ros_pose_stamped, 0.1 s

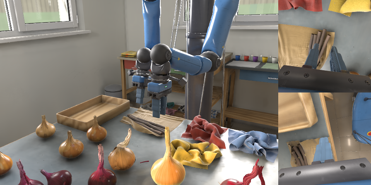R 379 -90 44, 24 0 -97, -97 1 -24, 0. L 539 126 88, 5 0 -100, 100 0 5, 31. Base. Camera 1262 589 452, -75 -58 -31, -60 80 -3
right_pose: {position: {x: 0.3786, y: -0.0904, z: 0.0444}, orientation: {x: -0.700, y: 0.704, z: -0.083, w: 0.087}}
right_gripper: {position: 0.0000}
left_pose: {position: {x: 0.5395, y: 0.1259, z: 0.0883}, orientation: {x: 0.707, y: 0.707, z: 0.018, w: 0.020}}
left_gripper: {position: 0.0309}
base: {forward: 0.0000, left: 0.0000, turn_left: 0.000}

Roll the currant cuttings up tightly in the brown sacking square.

right_pose: {position: {x: 0.3930, y: -0.0813, z: 0.0672}, orientation: {x: -0.700, y: 0.704, z: -0.083, w: 0.087}}
right_gripper: {position: 0.0150}
left_pose: {position: {x: 0.5396, y: 0.1259, z: 0.0882}, orientation: {x: 0.707, y: 0.707, z: 0.018, w: 0.020}}
base: {forward: -0.0001, left: 0.0000, turn_left: 0.000}
